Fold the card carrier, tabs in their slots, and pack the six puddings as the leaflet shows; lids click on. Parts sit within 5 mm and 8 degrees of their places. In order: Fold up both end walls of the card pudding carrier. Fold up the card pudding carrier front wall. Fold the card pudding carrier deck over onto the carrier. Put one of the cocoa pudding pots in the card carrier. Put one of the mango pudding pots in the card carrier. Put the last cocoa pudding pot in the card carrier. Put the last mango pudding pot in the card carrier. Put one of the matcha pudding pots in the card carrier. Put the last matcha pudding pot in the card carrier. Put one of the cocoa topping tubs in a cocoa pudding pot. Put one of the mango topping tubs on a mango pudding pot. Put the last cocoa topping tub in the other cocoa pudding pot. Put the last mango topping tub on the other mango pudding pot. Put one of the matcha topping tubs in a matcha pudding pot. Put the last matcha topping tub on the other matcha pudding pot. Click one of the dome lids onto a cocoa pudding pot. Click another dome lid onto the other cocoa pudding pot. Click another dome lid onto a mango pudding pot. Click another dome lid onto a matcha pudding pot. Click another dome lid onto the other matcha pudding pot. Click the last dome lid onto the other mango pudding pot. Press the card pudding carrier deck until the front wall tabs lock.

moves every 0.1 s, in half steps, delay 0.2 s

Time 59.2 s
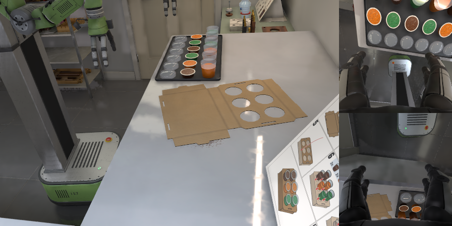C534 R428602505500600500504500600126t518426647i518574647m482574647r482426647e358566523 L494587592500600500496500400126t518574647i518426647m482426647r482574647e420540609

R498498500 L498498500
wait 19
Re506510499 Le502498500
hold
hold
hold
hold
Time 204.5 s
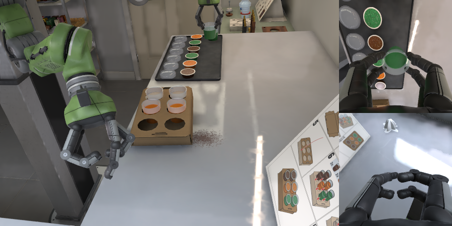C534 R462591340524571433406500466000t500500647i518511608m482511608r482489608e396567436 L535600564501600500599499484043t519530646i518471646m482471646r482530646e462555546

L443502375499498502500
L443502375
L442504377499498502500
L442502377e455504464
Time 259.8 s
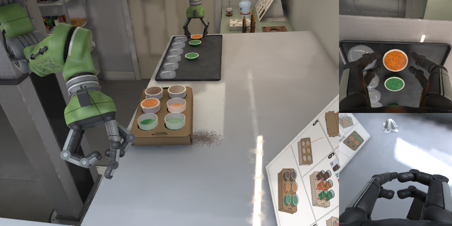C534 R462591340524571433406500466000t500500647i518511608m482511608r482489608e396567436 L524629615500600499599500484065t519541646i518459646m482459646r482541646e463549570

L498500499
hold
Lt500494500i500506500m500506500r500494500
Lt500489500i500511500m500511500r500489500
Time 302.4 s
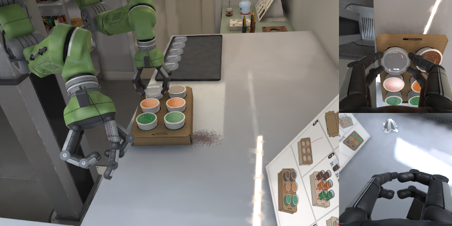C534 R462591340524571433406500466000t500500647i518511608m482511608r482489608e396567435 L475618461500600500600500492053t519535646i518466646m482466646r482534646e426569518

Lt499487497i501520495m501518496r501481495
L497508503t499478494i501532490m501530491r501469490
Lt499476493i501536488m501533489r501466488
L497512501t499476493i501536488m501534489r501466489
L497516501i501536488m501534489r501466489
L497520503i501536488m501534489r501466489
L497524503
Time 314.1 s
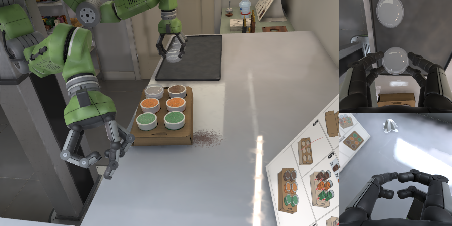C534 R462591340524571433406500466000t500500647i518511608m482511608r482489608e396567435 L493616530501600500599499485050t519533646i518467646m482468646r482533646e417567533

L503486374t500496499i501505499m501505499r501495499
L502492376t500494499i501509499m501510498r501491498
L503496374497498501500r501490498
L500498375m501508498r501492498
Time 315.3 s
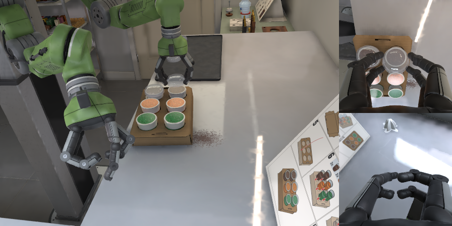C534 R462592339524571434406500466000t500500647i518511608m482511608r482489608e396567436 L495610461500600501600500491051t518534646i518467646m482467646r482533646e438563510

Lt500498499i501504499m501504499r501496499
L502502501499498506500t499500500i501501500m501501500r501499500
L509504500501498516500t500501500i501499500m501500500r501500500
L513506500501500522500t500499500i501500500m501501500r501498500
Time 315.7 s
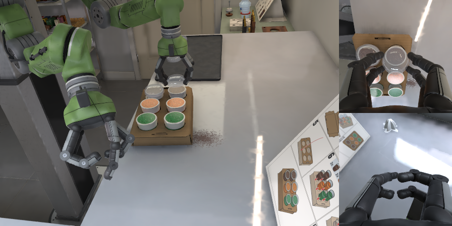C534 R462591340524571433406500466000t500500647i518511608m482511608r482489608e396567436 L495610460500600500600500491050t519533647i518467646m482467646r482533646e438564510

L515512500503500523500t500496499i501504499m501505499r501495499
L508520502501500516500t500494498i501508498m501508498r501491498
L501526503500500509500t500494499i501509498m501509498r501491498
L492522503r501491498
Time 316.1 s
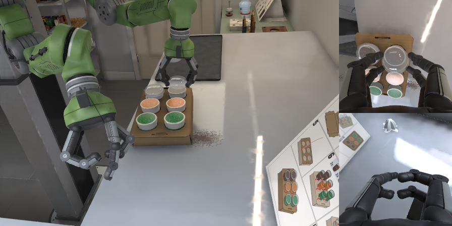C534 R462592339524571434406500466000t500500647i518511608m482511608r482489608e396567436 L497612459486599501599514492052t519534646i518466646m482467646r482534646e446560507

L488510503m501510498r501490498
L487504505498500495500t499492499i501511498m501511498r501488498
L489502504498500490500t499491498i501514498m501513498r501486497
L492502503498500486500t499490498i501515497m501514497r501485497
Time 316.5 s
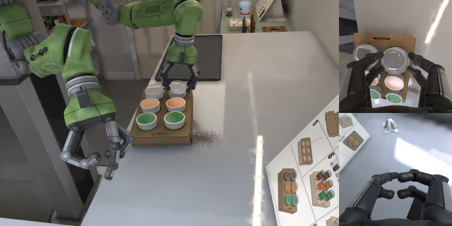C534 R462591340524571434406500466000t500500647i518511608m482511608r482489608e396567436 L496616459482598502598518492052t519535646i518466646m482467646r482534646e447560506

L492502503499500482500i501515497m501514497r501484497
L494504504498500479500i501515497m501515497r501484497
L495506502499500482500
L497508501499500488500
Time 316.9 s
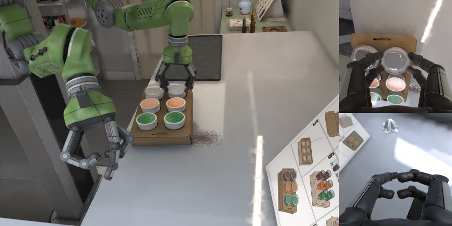C534 R462592340524571434406500466000t500500647i518511608m482511608r482489608e396567436 L495617460492600501599508492053t519534646i518466646m482466646r482534646e441564509

L499508502
L499506502
hold
hold
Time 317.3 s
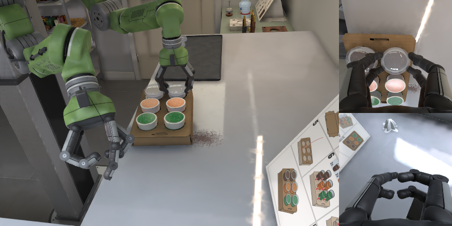C534 R462591340524571434406500466000t500500647i518511608m482511608r482489608e396567436 L495618460501600500600499492053t519534646i518466646m482466646r482534646e438566511

L498508504t499483496i501525494m501524494r501475493
L498510504t499476493i501534489m501534489r501465488
L498512504t499476493i501535488m501534488r501465488
L498516504i501535488m501535488r501465488
L498520504i501535488m501535488r501466488
L498524504i501535488m501534488r501466488
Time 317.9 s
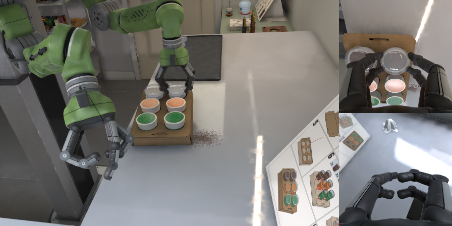C534 R462591340524571434406500466000t500500647i518511608m482511608r482489608e396567435 L495618459501600500600499492051t519533646i518466646m482467646r482533646e438566511

L498528504
L498530504
L498532505
L498530505
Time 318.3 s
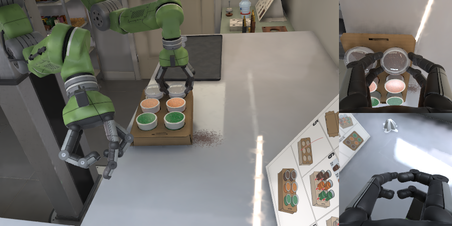C534 R461591340524571433406500466000t500500647i518511608m482511608r482489608e396567436 L495619459501600499600499492051t519533646i518466645m482467645r482533645e438566511

L496522505
L496514505t499480494i500532491m500531491r500470491
L498506505t499485497i500525495m500524495r500477495
L498500505t499488498i500520497m500519497r500482497
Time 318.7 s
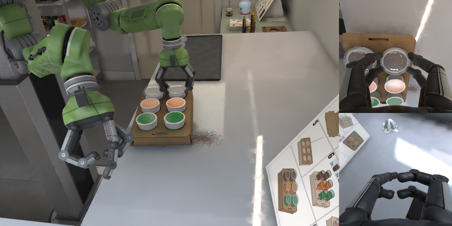C534 R461591340524571433406500466000t500500647i518511608m482511608r482489608e396567436 L495619459501600499600499492051t519533646i518466645m482467645r482533645e438566511

L498496504t499490498i500517497m500516497r500484497
L497494503t499491499i500515498m500514498r500486498
L497490503t499492499i500513498m500513498r500487498
L497488503m500512498r500488498
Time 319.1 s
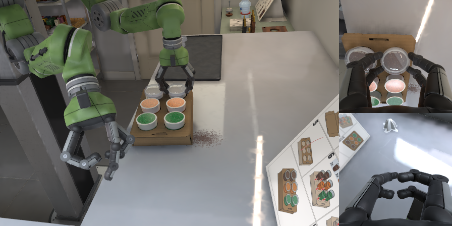C534 R462592339524571434406500466000t500500647i518511608m482511608r482489608e396567435 L495618460500600500600500492053t519534646i518465646m482466646r482534646e438566511

Lt499492499i500512498
L499496502m500511498r500488498
Lt500493499
Li500511498
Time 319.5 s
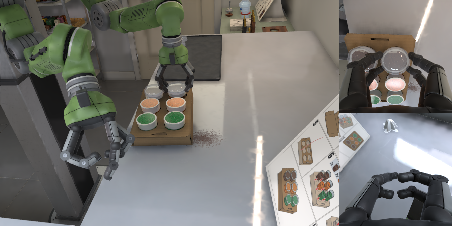C534 R462591340524571434406500466000t500500647i518511608m482511608r482489608e396567436 L495617460500600500600500492053t519535646i518465646m482466646r482534646e438566511

hold
L499500502
L502504501
L504506502m500510498r500489498
L502506501
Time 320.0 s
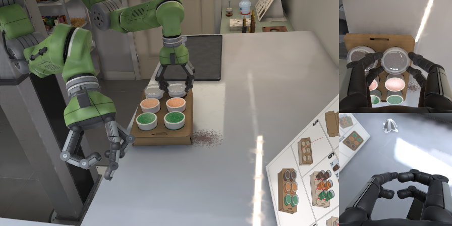C534 R462591340524571434406500466000t500500647i518511608m482511608r482489608e396567436 L495617460500600500600500492053t519535646i518465646m482466646r482534646e438566511

L499504502t499497499i500505499m500505499r500495499
L499502502t500501500i500501500m500501500r500499500
Li500499500m500499500r500501500
Lt500502500i500498500m500498500r500502500
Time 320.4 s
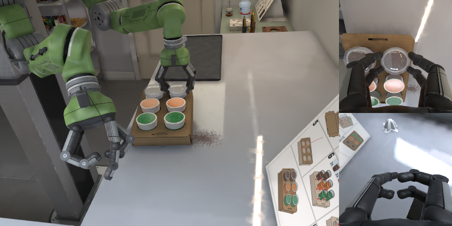C534 R462591340524571434406500466000t500500647i518511608m482511608r482489608e396567436 L496618459500600500600500492054t519535646i518465646m482466646r482535646e438566511

Lt500502500i500498500m500498500r500502500
Lt500503500i500497500m500497500r500503500
Lt500504500i500496500m500496500r500504500
Lt500503500r500503500
Li500499500
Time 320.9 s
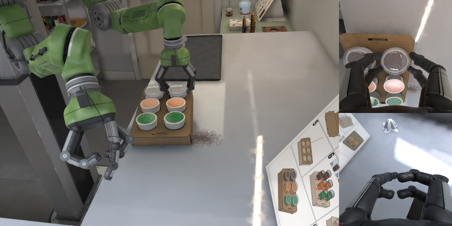C534 R462591340524571434406500466000t500500647i518511608m482511608r482489608e396567436 L496619459500600500600500492059t519537646i518462646m482463646r482537646e438566511

Lt499500500
hold
hold
L497480501
L499462506t500503500i500497500m500497500r500503500
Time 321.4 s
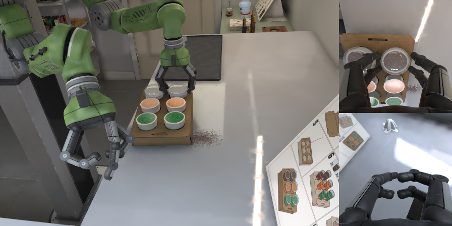C534 R462591340524571434406500466000t500500647i518511608m482511608r482489608e396567436 L496619459500600500600500492065t519540646i518460646m482460646r482540646e438566511

L505450522
L512454545500502500500t500502500
L525470580
L533488610502504501500
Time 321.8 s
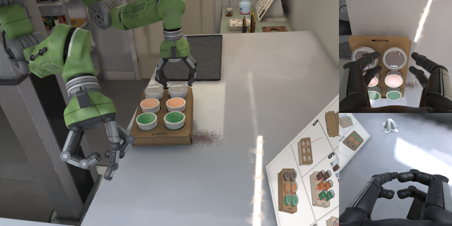C534 R462592339524571434406500466000t500500647i518511608m482511608r482489608e396567436 L497611462501600500600499492069t519543646i518458646m482458646r482542646e438565511

L537498627
L533500630502504501500
L521502633
L507500633502504501500
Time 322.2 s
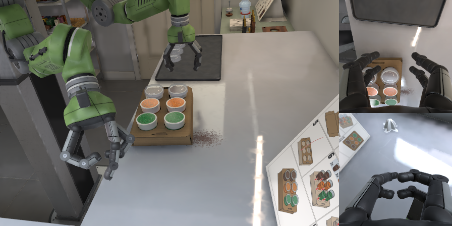C534 R462591340524571434406500466000t500500647i518511608m482511608r482489608e396567436 L503608484500600499599500489070t519543646i518457646m482457646r482542646e437564519

L490500632
L478500631503504499500
L465500629503504499500
L457502628502504501500
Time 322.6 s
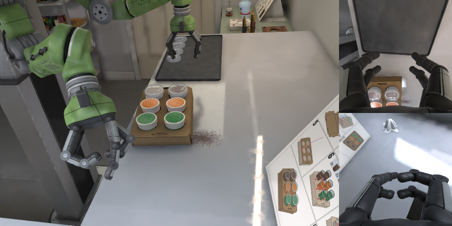C534 R462591340524571434406500466000t500500647i518511608m482511608r482489608e396567436 L504609511500600499599500487070t519543646i518457646m482457646r482543646e432564528

L456510625502504501500
L459520622
L470534614
L482546602
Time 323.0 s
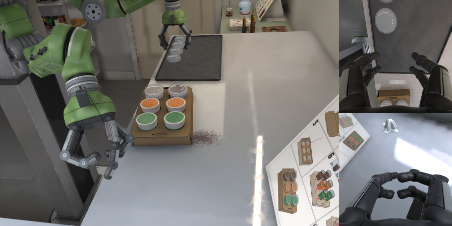C534 R462591340524571433406500466000t500500647i518511608m482511608r482489608e396567436 L496610537500600499599499484070t519543646i518457646m482457646r482543646e422565533

L491544577
L496532551
L497516525
hold
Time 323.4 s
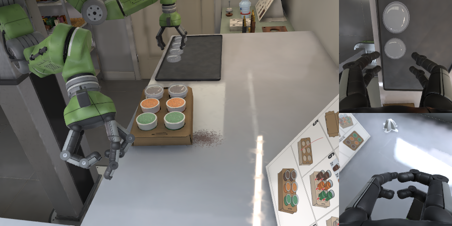C534 R462591340524571433406500466000t500500647i518511608m482511608r482489608e396567435 L493618556500600499599500484070t519543646i518457646m482457646r482543646e419566535

hold
hold
hold
L499516502
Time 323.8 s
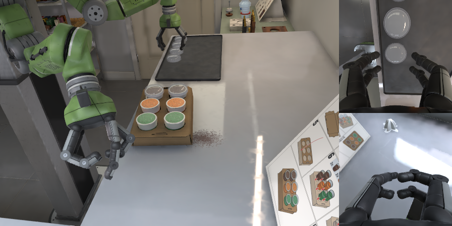C534 R462591340524571433406500466000t500500647i518511608m482511608r482489608e396567435 L492619558500600500599500484070t519543646i518457646m482457646r482543646e420567535

L500532500
L500542500
L503544499
L507536499
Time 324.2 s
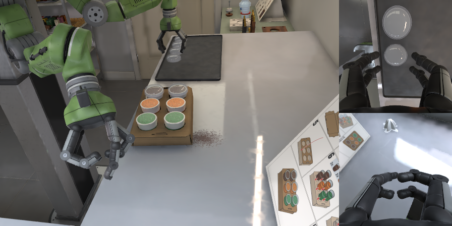C534 R462591340524571433406500466000t500500647i518511608m482511608r482489608e396567435 L493624558500600500599500484070t519543646i518457646m482457646r482543646e420568535

L512522497
L512514497
L507512499
L502508501
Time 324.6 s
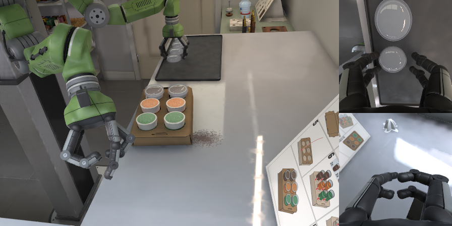C534 R462591340524571433406500466000t500500647i518511608m482511608r482489608e396567435 L495630557500600500599500484070t519543646i518457646m482457646r482543646e421570535

hold
hold
Lt500497500i500503500m500503500r500497500
Lt500495500i500505500m500506500r500495500
Lt500495500i500505500r500495500
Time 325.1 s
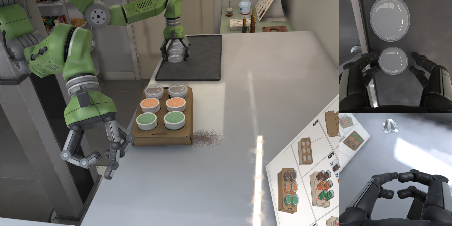C534 R462591340524571433406500466000t500500647i518511608m482511608r482489608e396567435 L496632557500600500599500484070t519543646i518457646m482457646r482543646e422570536

Lt500495500i500505500m500505500r500495500
Lt500495500i500505500m500505500r500495500
Li500505500r500495500
Lm500504500
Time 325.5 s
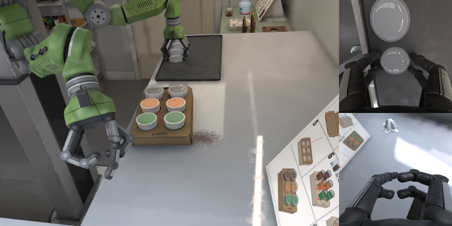C534 R462591340524571433406500466000t500500647i518511608m482511608r482489608e396567435 L496632557500600500599500484060t519538646i518462646m482463646r482538646e422570536

Lt500493499i500511499m500510499r500490499
Lt500488498i500517497m500517497r500484497
hold
hold
Lt500491498i500513498m500513498
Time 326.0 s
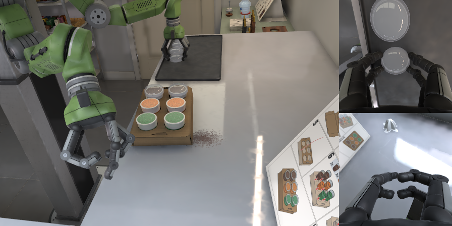C534 R462591340524571433406500466000t500500647i518511608m482511608r482489608e396567435 L496632557500600500599500484053t519534647i518466646m482467646r482534646e422570536

Lt500494498i500509498m500509498r500490498
Lt500496499i500505499m500505499r500494499
Lt500499500i500503500m500502500r500497500
L497502501t499500500i500501500m500501500r500499500
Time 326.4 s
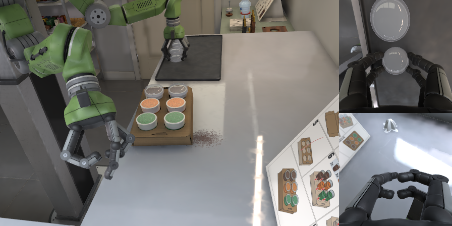C534 R462591340524571433406500466000t500500647i518511608m482511608r482489608e396567435 L496632557500600500599500484049t519533646i518467646m482468646r482532646e422570536

Li500501500m500501500
L497504501t500499500r500499500
Lt500496499i500504499m500504499r500496499
Lt500493499i500508499m500508499r500492499
Li500509499m500509499r500491499
hold
L498498499500502500500t500495499i500508499r500492499
L498490499t500497499i500507499m500507499r500494499
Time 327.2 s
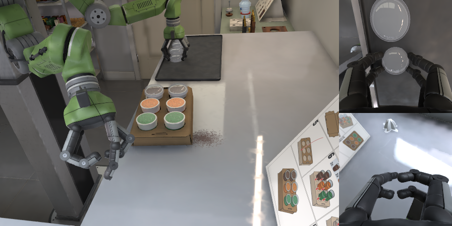C534 R462591340524571433406500466000t500500647i518511608m482511608r482489608e396567435 L496632557500600500599500484050t518533646i518467646m482467646r482532646e422570536

L499480502i500504499m500504499r500496499
L499470502t500499500i500503500m500502500r500498500
L497466501i500502500m500501500r500499500
L498476499t500498500i500503500m500503500r500497500
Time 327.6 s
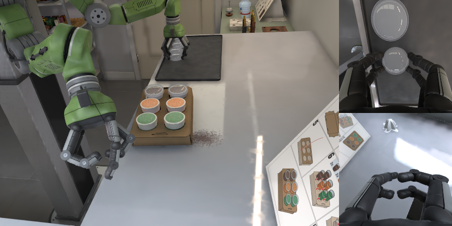C534 R462591340524571433406500466000t500500647i518511608m482511608r482489608e396567435 L496629557500600500599500483050t518533646i518467646m482468646r482533646e422570536

L497490501t500496500i500505499m500505499r500495499
Li500506499m500506499r500494499
hold
L498496499t500497499i500504499m500504499r500496499
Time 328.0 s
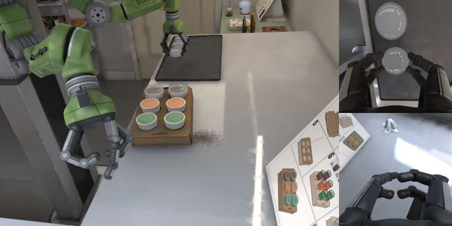C534 R462591340524571433406500466000t500500647i518511608m482511608r482489608e396567435 L496625557500600500599500483051t518534646i518466646m482467646r482533646e422569536

L498482499t500498499i500503499m500503499r500497499
L499466493t500499500i500502500m500502500r500498500
L498456466500498500500
L496458432t500495499i500506499m500506499r500494499
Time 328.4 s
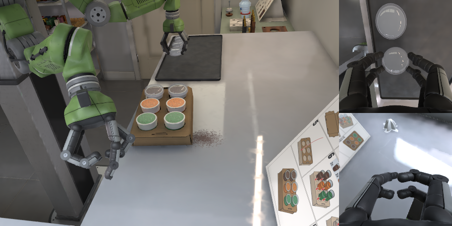C534 R462591340524571433406500466000t500500647i518511608m482511608r482489608e396567435 L496623557500600500599500483051t519534646i518466646m482467646r482533646e422568536

L495468401500498500500t500494499i500508499m500508499r500492499
L495480381t500495499
L496486375497498501500t500496499i500506499m500506499r500494499
L495486372497496501500t500498499i500504499m500504499r500496499
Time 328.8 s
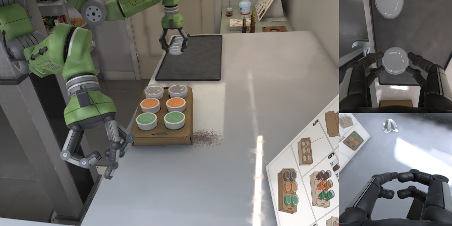C534 R462591340524571433406500466000t500500647i518511608m482511608r482489608e396567435 L495616541500600501599500484051t519533646i518467646m482467646r482533646e420567534

L497486373t500499500i500503500m500502500r500497500
L497486373i500502500r500498500
L496488375497498501500t500497500i500504499m500504499r500496499
L494488374t500496499i500505499m500506499r500494499
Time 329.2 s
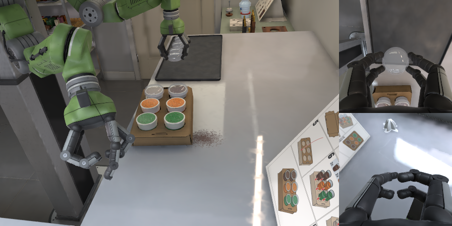C534 R462591340524571433406500466000t500500647i518511608m482511608r482489608e396567435 L495613515500600501599500486051t519534646i518467646m482467646r482533646e421567532

L495488372498496499500
L497490373m500505499r500495499
L495494372
L495496372497498501500t500497500m500504499
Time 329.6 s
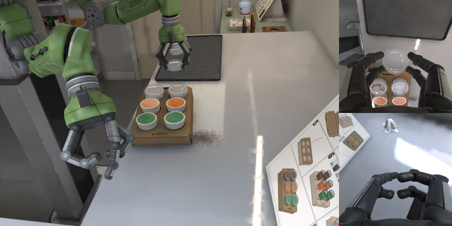C534 R462591340524571433406500466000t500500647i518511608m482511608r482489608e396567435 L494611489500600501599500488051t519534646i518467646m482468646r482533646e428566526

L497498373
L497498373496496500500
L497498378r500496499
L497498386496498498500i500504499
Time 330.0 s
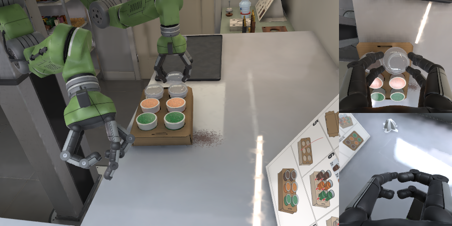C534 R462591340524571433406500466000t500500647i518511608m482511608r482489608e396567436 L494610465500600502599501489051t519534646i518467646m482467646r482533646e436564513

L496498412t500498500i500503500r500497500
L497496444
L498498475498498499500
Lt499497499i500504499r500495499
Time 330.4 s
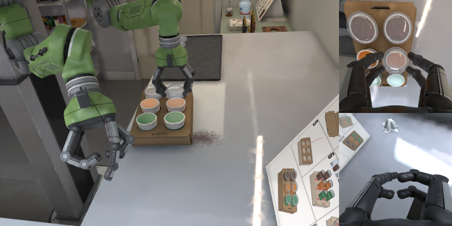C534 R462592339524571434406500466000t500500647i518511608m482511608r482489608e396567436 L493610441500600501600500491051t519534646i518467646m482468646r482533646e443560499

hold
hold
L506500501499500511500i500505499
L512504499500500520500t500496499i500506499m500506499r500494499
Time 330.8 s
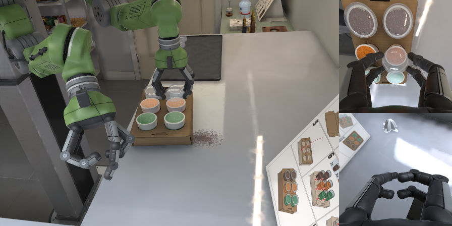C534 R462591340524571433406500466000t500500647i518511608m482511608r482489608e396567436 L493610439500600500600500492051t518534646i518467646m482467646r482533646e444559497

L514508498501500522500t500495499i500507499m500507499r500493499
L511514501502500521500
L505520502500500513500
L498526504t500496500i500506499m500506499r500494499
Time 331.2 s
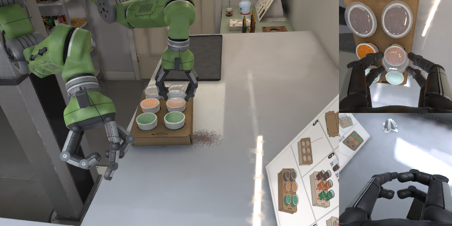C534 R462592339524571434406500466000t500500647i518511608m482511608r482489608e396567436 L495612438489599501599511492051t518534646i518467646m482468646r482533646e449555494

L489518504
L488506503t500494500i500508499m500508499r500492499
L488500503498500495500t500492498i500511498m500511498r500489498
L490502502499500488500t500490498i500513498m500513497r500486497
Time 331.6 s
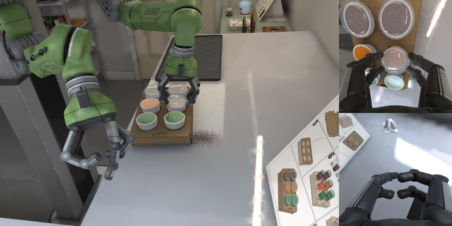C534 R462591340524571434406500466000t500500647i518511608m482511608r482489608e396567436 L495616438483599501598517492053t519535647i518466646m482467646r482534646e452554493

L492504503499500482500
L492504503498500479500
L495504502498500481500i500514497
L497506503500500487500
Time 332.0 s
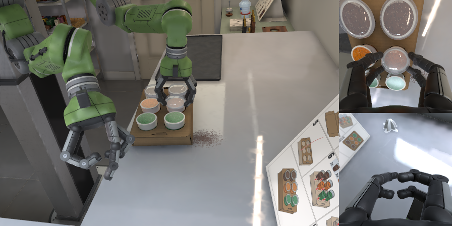C534 R462592339524571434406500466000t500500647i518511608m482511608r482489608e396567436 L493617438492600501599508492053t519535646i518465646m482467646r482534646e448558495

L498508504
L499508502
Lt499490498m500514497
Li500515497r500486497
